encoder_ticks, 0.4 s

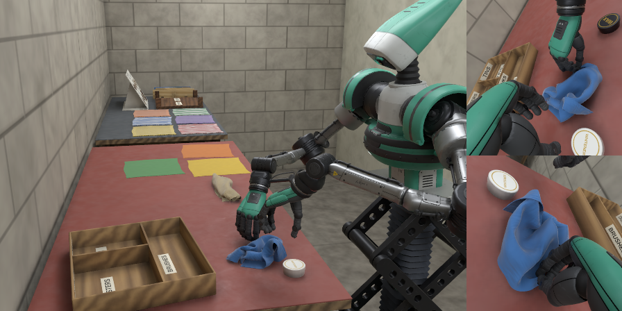R joints 40 29 -53 99 50 -61 -9, 469 -5 17, 0 -1 -100, 52 85 0, 0, tips 15 48 120, 21 58 125, 4 54 123, -13 53 121, -28 55 109. L joints 34 63 -36 123 66 -62 2, 438 174 123, 0 1 -100, -71 70 0, 50, tips 15 -14 124, 21 -79 125, 4 -79 125, -13 -80 122, -28 -82 109. Torso joints 278. Base. Camera 741 1238 641, -15 -95 -28, -99 16 0
2503,2375,1444,3171,2612,1350,1945,0,15,48,120,21,58,125,4,54,123,-13,53,121,-28,55,109,2434,2761,1633,3449,2799,1339,2066,50,15,-14,124,21,-79,125,4,-79,125,-13,-80,122,-28,-82,109,278,0,0,2048

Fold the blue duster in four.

2525,2395,1466,3206,2642,1309,1952,0,18,62,114,20,42,119,4,52,122,-13,52,121,-28,54,109,2435,2761,1633,3449,2799,1339,2066,50,15,-14,124,21,-79,125,4,-80,125,-13,-80,122,-28,-82,109,278,0,0,2048
